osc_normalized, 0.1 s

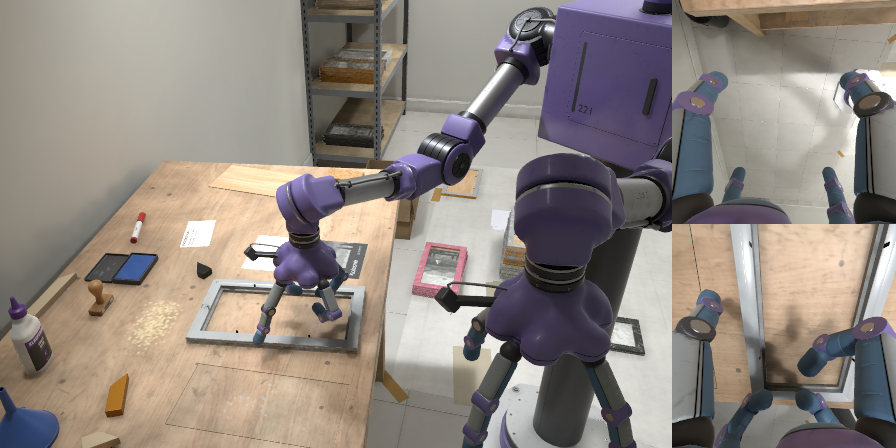R 758 -225 45, 4 0 -100, -100 0 -4, 134, tips 0 -119 176, 35 0 132, 0 34 132, -34 0 132. L 790 319 290, -2 6 -100, -8 -100 -6, 195, tips 0 110 179, 110 0 179, 0 -110 179, -110 0 179. Camera 1265 559 855, -51 -67 -54, -78 62 -4

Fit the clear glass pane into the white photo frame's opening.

[0.000, 0.009, -0.043, 0.000, 0.000, 0.000, -0.37, 0.000, 0.000, 0.000, 0.000, 0.000, 0.000, 0.000, 0.000, 0.000, 0.000, 0.000, 0.000, 0.000, 0.000, 0.000, 0.000, 0.000, 0.000, -1.00, 0.000, 0.000, 0.000, 0.000, 0.000, 0.000, 0.000, 0.000, 0.000, 0.000, 0.000, 0.000]
